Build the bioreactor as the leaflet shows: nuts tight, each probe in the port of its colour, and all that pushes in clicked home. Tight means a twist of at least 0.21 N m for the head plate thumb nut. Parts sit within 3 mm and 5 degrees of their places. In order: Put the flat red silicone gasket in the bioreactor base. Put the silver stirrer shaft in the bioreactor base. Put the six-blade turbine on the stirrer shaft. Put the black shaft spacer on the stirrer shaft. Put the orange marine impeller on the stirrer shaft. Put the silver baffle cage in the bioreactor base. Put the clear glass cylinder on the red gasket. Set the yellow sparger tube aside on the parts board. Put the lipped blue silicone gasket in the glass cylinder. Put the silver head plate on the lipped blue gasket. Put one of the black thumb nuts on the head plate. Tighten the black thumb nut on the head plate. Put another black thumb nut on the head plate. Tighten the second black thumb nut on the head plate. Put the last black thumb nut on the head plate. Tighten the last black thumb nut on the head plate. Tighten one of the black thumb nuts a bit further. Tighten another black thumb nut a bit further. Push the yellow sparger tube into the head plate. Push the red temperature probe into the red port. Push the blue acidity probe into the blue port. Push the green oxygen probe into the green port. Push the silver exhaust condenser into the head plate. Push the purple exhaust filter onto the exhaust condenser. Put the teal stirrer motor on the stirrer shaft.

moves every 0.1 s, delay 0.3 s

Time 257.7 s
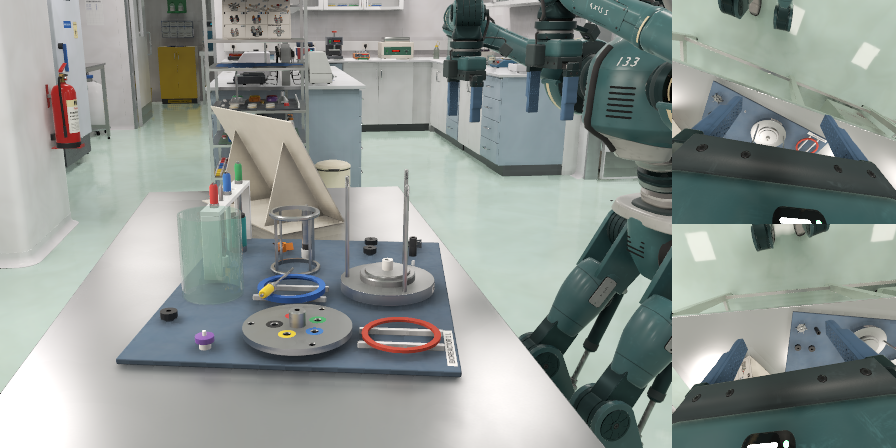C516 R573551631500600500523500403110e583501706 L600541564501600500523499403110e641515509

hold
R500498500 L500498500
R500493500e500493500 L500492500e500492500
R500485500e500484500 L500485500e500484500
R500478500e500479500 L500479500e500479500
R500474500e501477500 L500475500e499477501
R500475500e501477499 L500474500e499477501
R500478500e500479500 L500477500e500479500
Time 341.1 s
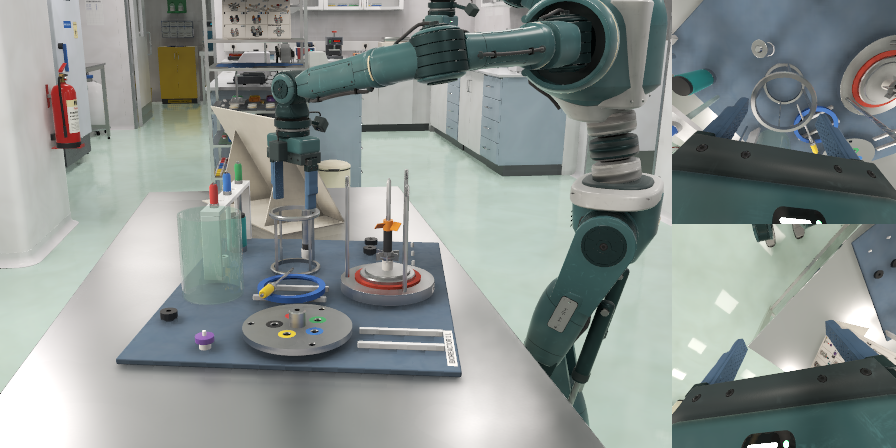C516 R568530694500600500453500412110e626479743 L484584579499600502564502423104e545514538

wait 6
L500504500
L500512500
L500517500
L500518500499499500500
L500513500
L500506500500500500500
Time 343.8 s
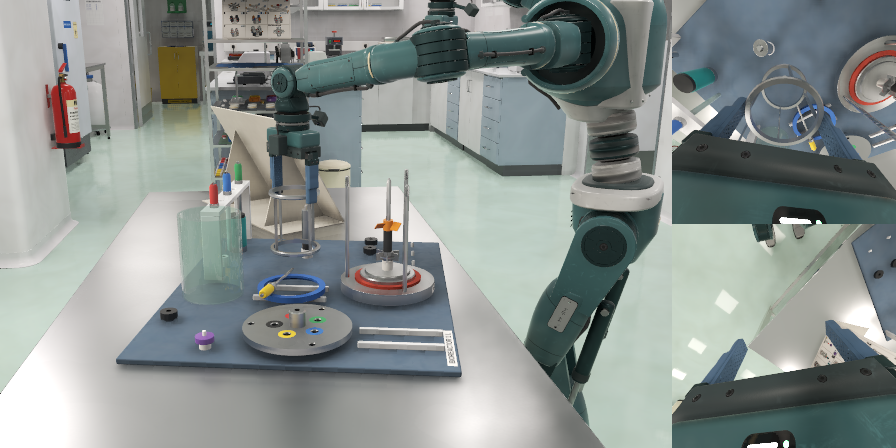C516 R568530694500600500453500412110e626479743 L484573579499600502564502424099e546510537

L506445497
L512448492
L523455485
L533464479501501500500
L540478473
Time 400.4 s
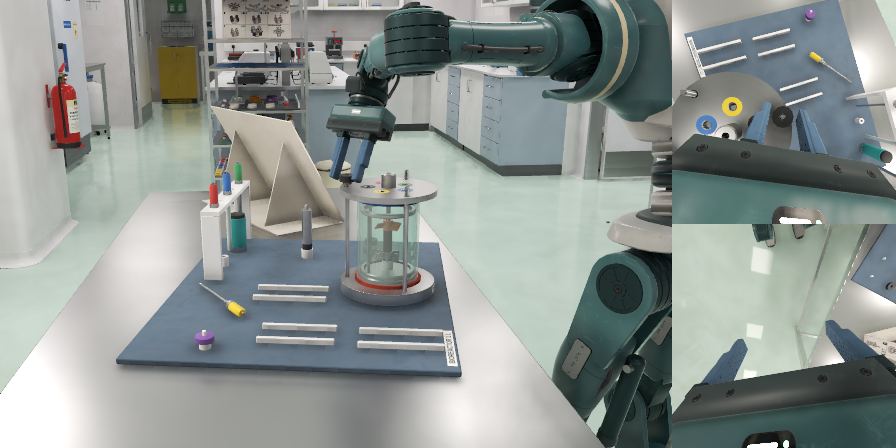C516 R619530656500600500415500448110e694479669 L508567550473589463418499558037e533507497

L500501500507500495500
L501501500507500495500
L501501501507500495500
L501501501507500495500
L500501501507500495500
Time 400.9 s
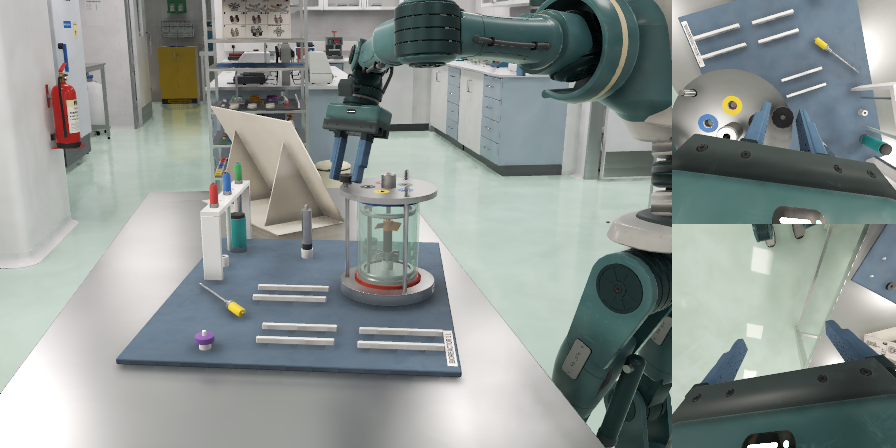C516 R619530656500600500415500448110e694479669 L508567551481595474418499558037e536503493

L500501501507500495500
L501501501507500496500
L501501500507500496500
L500500500507500495500
L500500501507500495500
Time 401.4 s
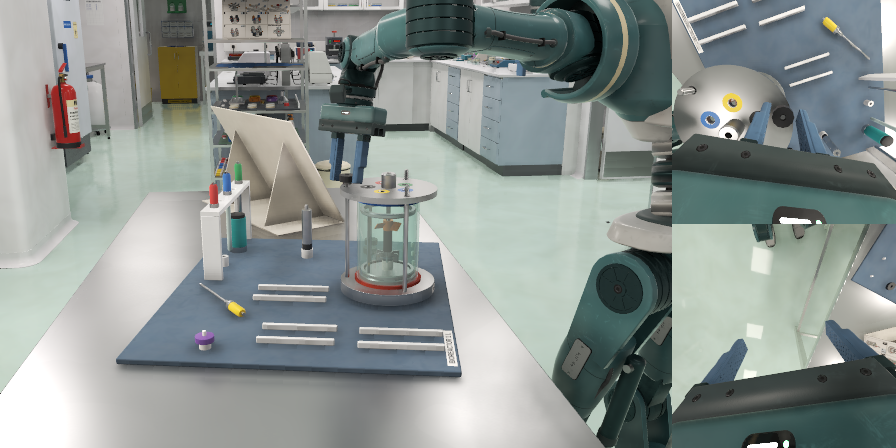C516 R619530656500600500415500448110e694479669 L509568551490599488418499558037e539501489

L501501501506500495500
L500500501506500496500
L500500501504500498500
L500500500502500499500
hold
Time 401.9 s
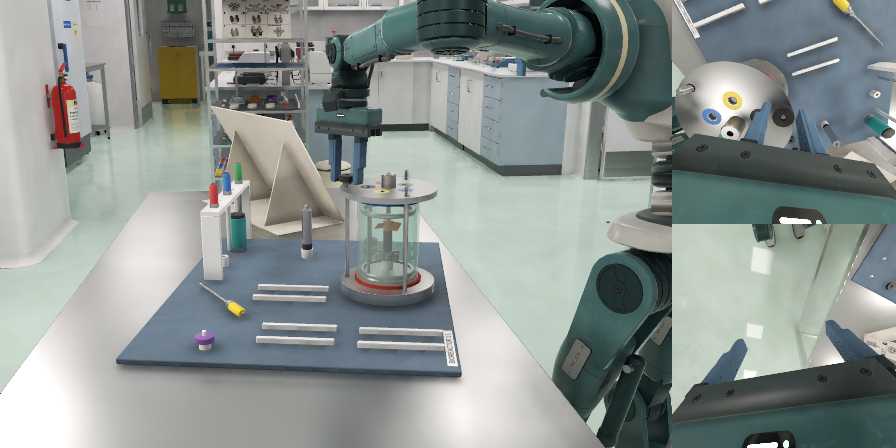C516 R619530656500600500415500448110e694479669 L509568552498600499418499557037e542499486

L500500500
hold
L500500500500500500464
hold
hold
hold
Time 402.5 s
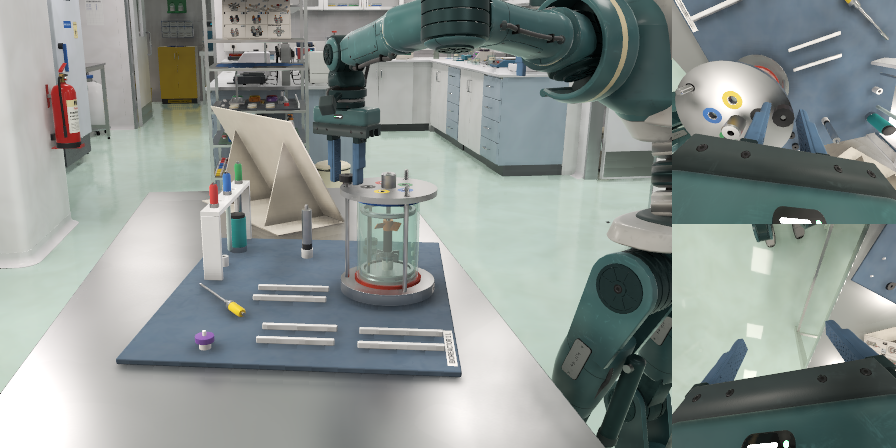C516 R619530656500600500415500448110e694479669 L509568552500600502418499557036e543499486

L500500500500503500500
L500500500500511500500
L500501500500522500500
L500501500500536500500
L500501500500547500500e500503499
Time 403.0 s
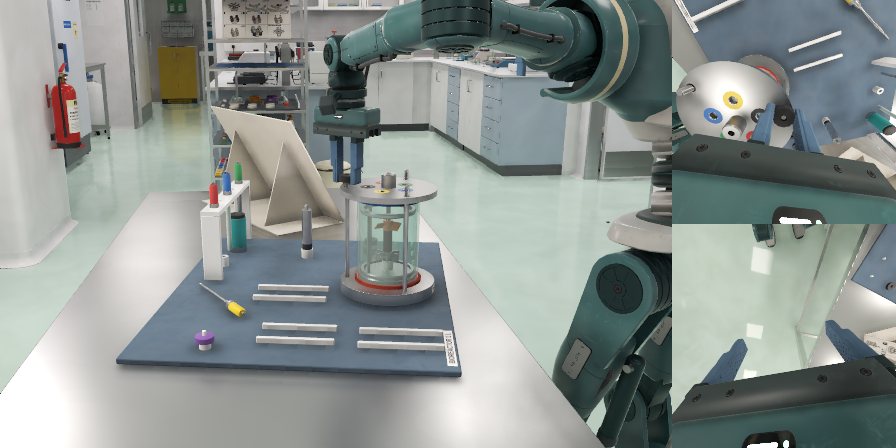C516 R619530656500600500415500448110e694479669 L509568552500600502420499560027e543499486

L500501500500551501500
L500501500501552501500
L500501500501552500500
L500500500500552500500
L500500500500552500500e500503499
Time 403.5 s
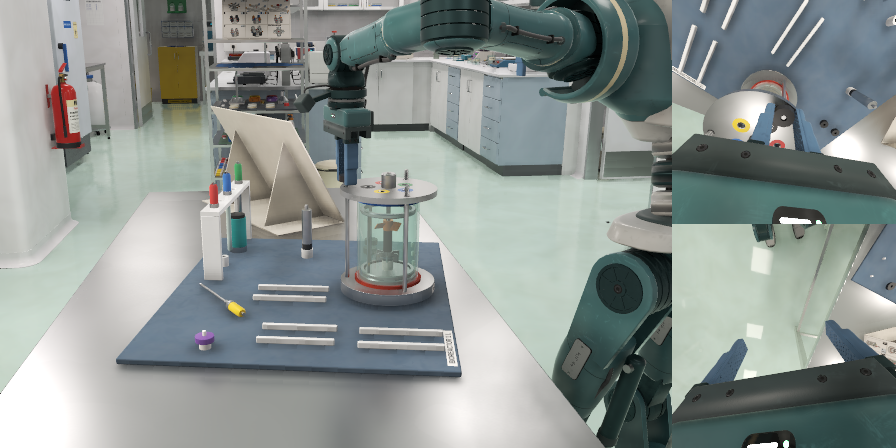C516 R619530656500600500415500448110e694479669 L509568552500600502483498599027e543500486

L500500499500552500500
L500500499501552500500
L500500499501552500500
L500500499500552500500
L500500499500552500500e501503498
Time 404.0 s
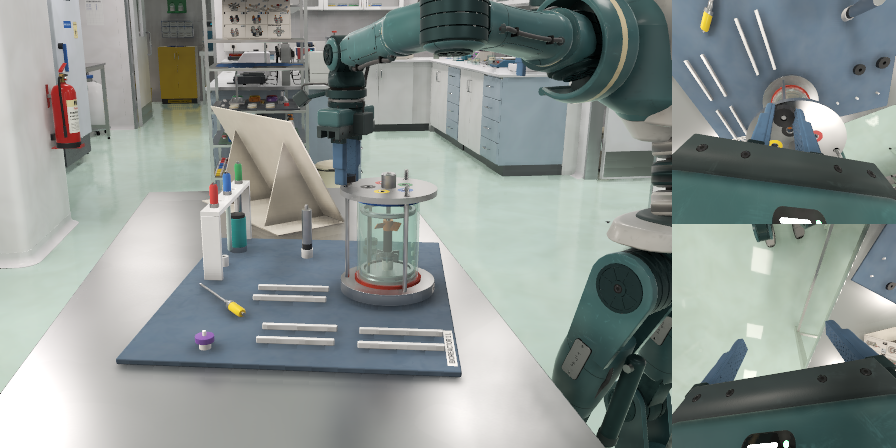C516 R619530656500600500415500448110e694479669 L509568552500600502572499570027e543500486

L499500499500552500500
L499500499500552501500
L499500499500551501500
L499500499500551500500
L499500499500552500500e500503499
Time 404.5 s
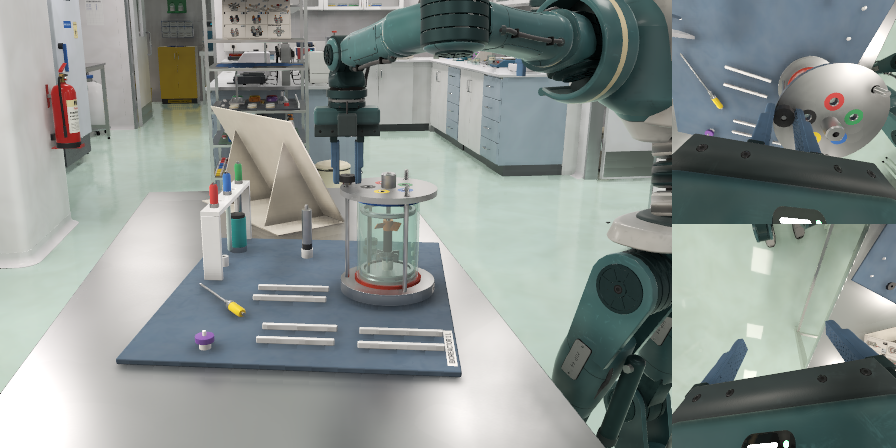C516 R619530656500600500415500448110e694479669 L509568552500600502598500481027e543500485

L499500499500552501500
L498500499501552501500
L498500499501552500500
L498500499500552501500
L498500500500552501500e499503501
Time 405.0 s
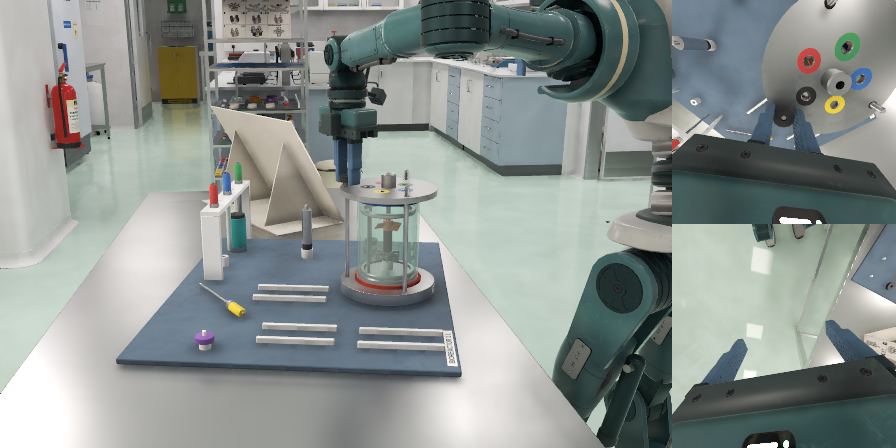C516 R619530656500600500415500448110e694479669 L509568552500600502532502405026e543501485

L498500500500552501500
L498500500501547501500
L498500500501535501500
L499500500500521500500
L499500500500510500500
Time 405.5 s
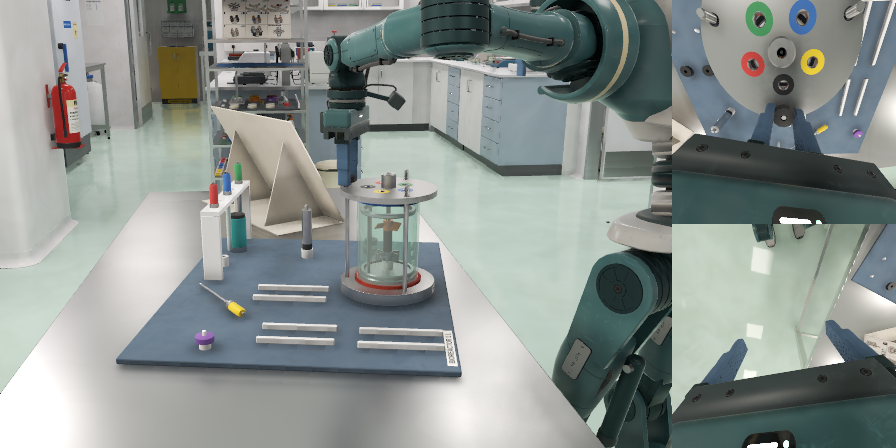C516 R619530656500600500415500448110e694479669 L509568552500600502443502418026e543501485

hold
hold
L499500500500499500514
L499500500500500500510
hold
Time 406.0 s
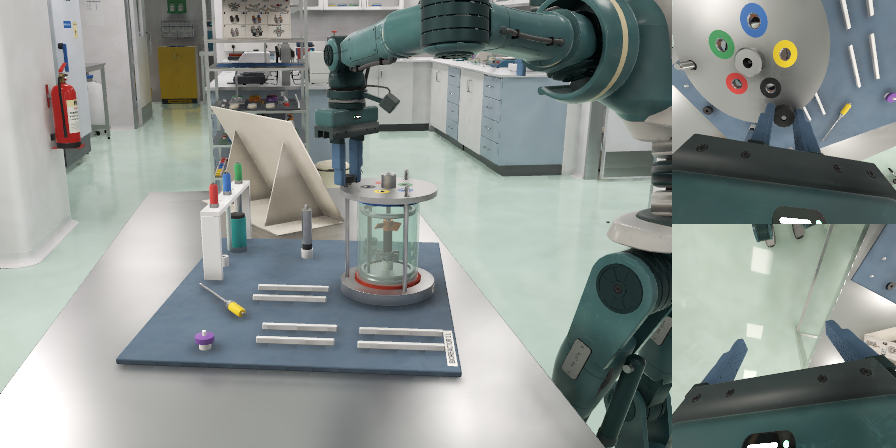C516 R619530656500600500415500448110e694479669 L509568552500600502428501431026e543501485

hold
L500500500500499501500
L500500500500493500500
L500500500500484500500
L500500500500469500500
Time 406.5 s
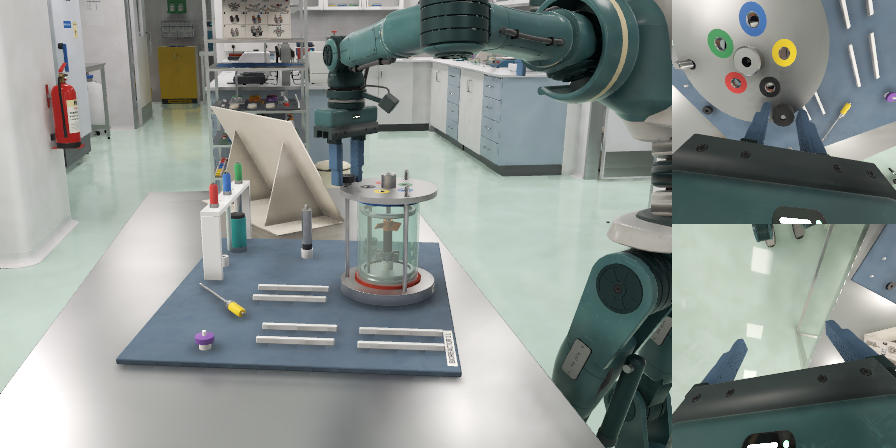C516 R619530656500600500415500448110e694479669 L509568552500600502428501431036e543501485

L500500500500455500500e500501500
L500500500500447500500
L500500501500445500500
L500500500500445500500
L500500500500445500500e500501500
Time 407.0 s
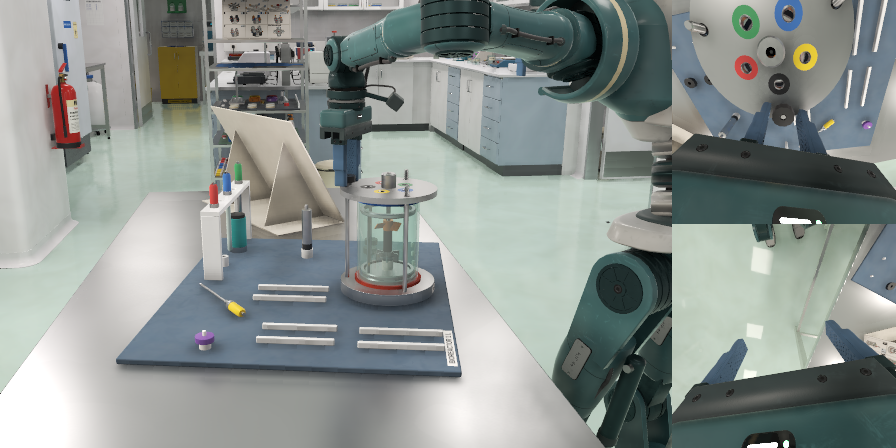C516 R619530656500600500415500448110e694479669 L509568552500600502483502401036e543501485

L500500500500445500500
L500500500500446500500
L500500500500446499500
L500500500500445500500e501502498
L500500500500445500500
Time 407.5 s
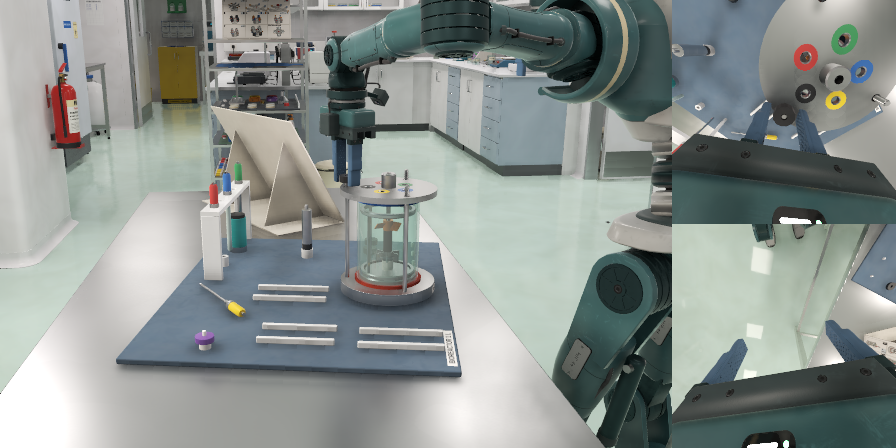C516 R619530656500600500415500448110e694479669 L509568552500600502568501426036e543500485

L500500500500445500500
L500500500500445500500
L500500500500445500500
L500500500500445499500
L500500500500445500500e500501500
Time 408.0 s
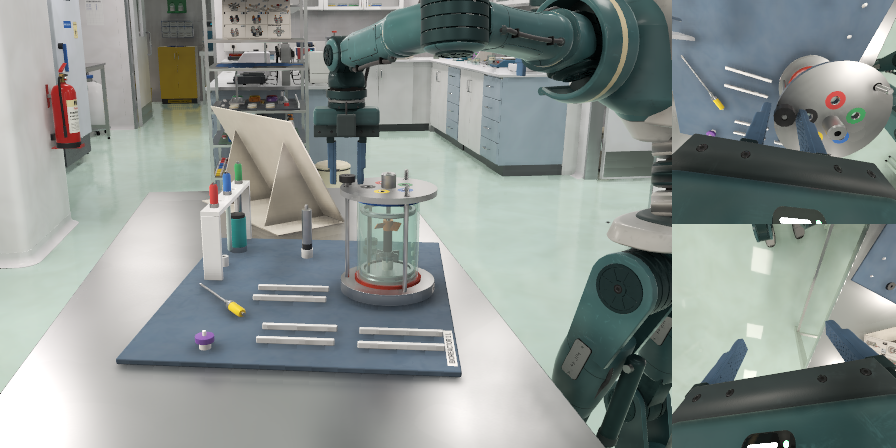C516 R619530656500600500415500448110e694479669 L509568552500600502598500518036e543500485

L500500500500445500500
L500500500500445500500
L500500500500445499500
L500500500500445499500e499502501
L500500500499445500500
